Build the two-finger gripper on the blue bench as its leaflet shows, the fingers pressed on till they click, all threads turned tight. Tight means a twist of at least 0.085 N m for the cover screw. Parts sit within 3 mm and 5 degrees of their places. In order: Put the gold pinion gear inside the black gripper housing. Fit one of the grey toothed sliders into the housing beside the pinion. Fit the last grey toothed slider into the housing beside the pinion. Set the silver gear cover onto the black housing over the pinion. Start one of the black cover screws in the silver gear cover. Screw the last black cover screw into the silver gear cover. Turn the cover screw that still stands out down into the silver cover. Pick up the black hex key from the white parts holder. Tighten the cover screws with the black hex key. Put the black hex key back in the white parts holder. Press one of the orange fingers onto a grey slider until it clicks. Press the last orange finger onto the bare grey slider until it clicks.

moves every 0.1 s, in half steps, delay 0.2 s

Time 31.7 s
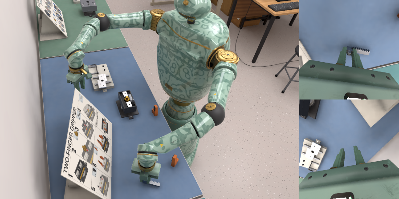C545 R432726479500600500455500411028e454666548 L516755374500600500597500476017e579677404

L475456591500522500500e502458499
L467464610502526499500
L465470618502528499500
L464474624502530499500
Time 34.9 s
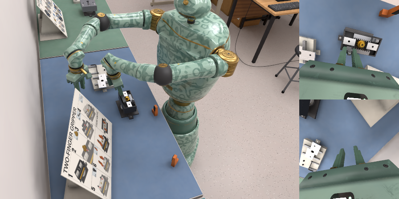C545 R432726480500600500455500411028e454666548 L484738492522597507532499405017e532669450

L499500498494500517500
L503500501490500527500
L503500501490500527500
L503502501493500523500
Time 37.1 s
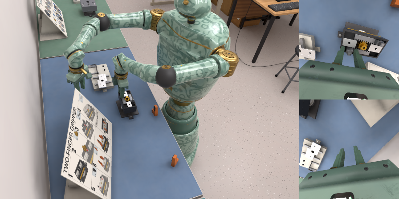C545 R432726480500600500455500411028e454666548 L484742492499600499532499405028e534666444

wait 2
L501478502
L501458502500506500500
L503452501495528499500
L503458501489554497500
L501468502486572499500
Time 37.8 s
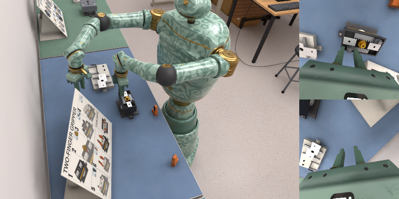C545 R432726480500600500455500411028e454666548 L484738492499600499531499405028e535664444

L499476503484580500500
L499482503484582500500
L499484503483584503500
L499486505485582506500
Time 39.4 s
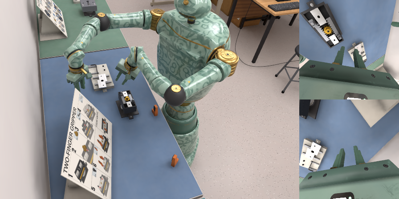C545 R432726480500600500455500411028e454666548 L482722497460590517417456535027e545680428

L509494515512582509500e513548502
L507500512511570507500e505536509
L507510512509552507500
L504510507505528504500
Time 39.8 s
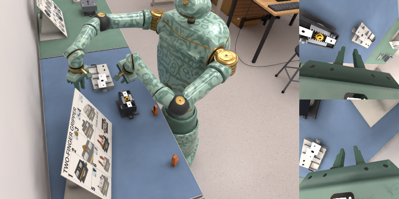C545 R432726479500600500455500411028e454666548 L483720500471585545453447571025e549690426

hold
L503498501500502500500
hold
hold
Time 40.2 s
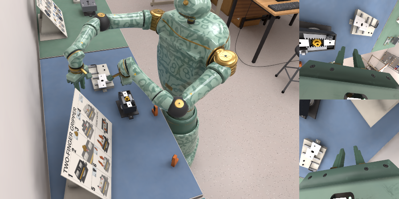C545 R432726480500600500455500411028e454666548 L484721502481582554473443577025e549694428

hold
R503488501e503484501 L500488500e503488501
R503470501e509460499 L501472502e505468504
R503450501498500501500e514440496 L503454501e506452506
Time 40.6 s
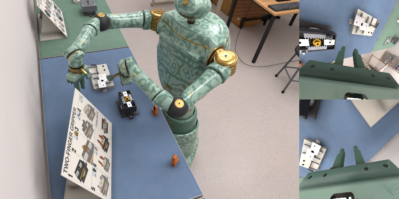C545 R432726480501600500455500411028e454666548 L484721502481582554473443577025e549694428

R503444501e514438496 L504446502e507448508
R501448502e515444494 L501450502e507450508
R498454501e515446494 L500452500e507452508
R500460500e514450492 L500460500e508458509
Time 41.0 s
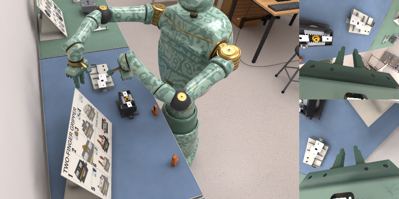C545 R433716480500600499455500411028e457656548 L484711502481582554473443577025e550686429

R500474500e513462490 L502474499e508470509
R500492500e506482494
L500500500
hold
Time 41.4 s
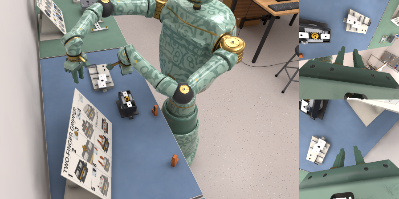C545 R433709480500600500455500411028e459645546 L484704502481582554474443577025e552677431

R500496500500500500500
hold
B500500499
B501500496
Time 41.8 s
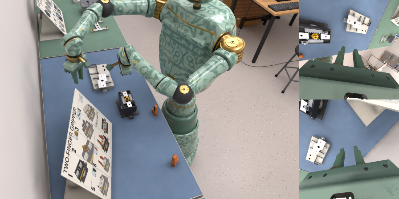C545 R432710479500600500455500411028e460645546 L484705502481582554473443577025e552677431

B502501494
hold
hold
hold
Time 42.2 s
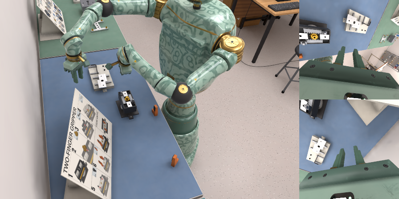C545 R431710481500600500454500411028e460645547 L483705502482582554474443578025e551677431

hold
hold
hold
hold
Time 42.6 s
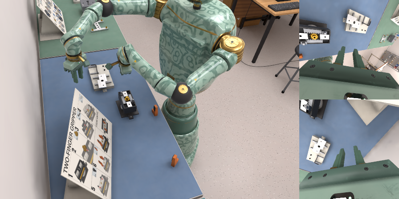C545 R432709481500600500454500411028e460645547 L483705502482582554474443578025e550677431

hold
R509510518500508500504 L521498485
R518524541500518500513 L544498469
R528538565500530500500 L569496449
R535548581500540500510 L590496436
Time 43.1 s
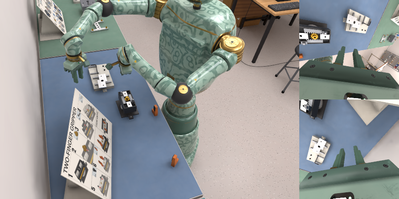C545 R432710482500600500452500412032e459645548 L485705501482582554474443578025e552677429

R539558596500544500500 L603496426
R541560599499546498509 L605498422
R540560597501546497500 L602500424
R539560596501546497508 L597504429
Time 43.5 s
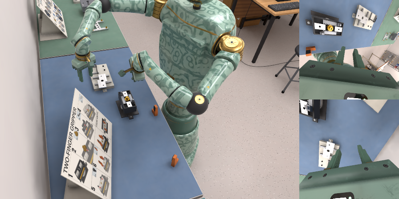C545 R439720498499600500431499427051e455649567 L502704488481582554474443578025e568678416

R537560588502542499500 L590514436
R535562581502538499506 L580522442
R531562570500534500500 L557532459
R525562560500528500500 L533536478
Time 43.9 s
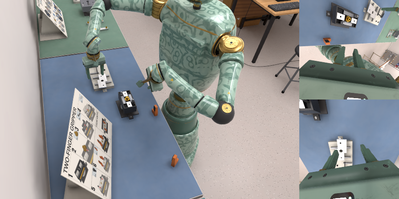C545 R447733517500600499412500453068e455655586 L521706473481582554474443578025e591678406

R515556540502518499500 L514524492
R508544521501510497500
R504526507 L501502497
L502500499
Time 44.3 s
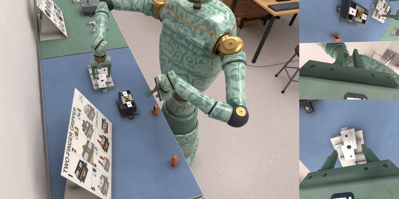C545 R452746529500600500404500472074e458661595 L529712468481582554474443578025e603680405

hold
hold
R497508499
R496518500499500503500
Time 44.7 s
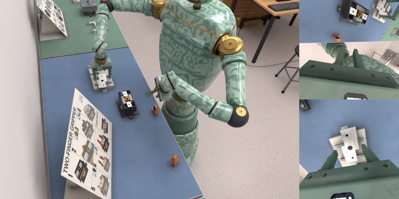C545 R453749530500600500404500473074e458663595 L529712468482582554474443578025e603680405

R496522500
R498518501
R500512500500498500500
hold
